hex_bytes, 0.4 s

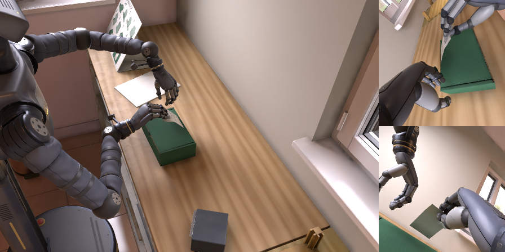R -71 954 1083, 84 38 39, 31 -92 22, 0, tips 15 46 123, 19 55 125, 3 54 125, -12 48 120, -27 53 109. L -75 998 1224, -1 100 1, -70 -1 71, 35, tips 15 -22 125, 21 -72 125, 4 -72 125, -12 -72 122, -28 -74 109. Base. Camera 1945, 3 69 73, 100 -4 0

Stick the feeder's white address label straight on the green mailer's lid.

81778382C7F37FE7D7FFF800800800800800800800800800800800800800800800800800800800800800A2C800800800800800800800800800800800800800800800800800800
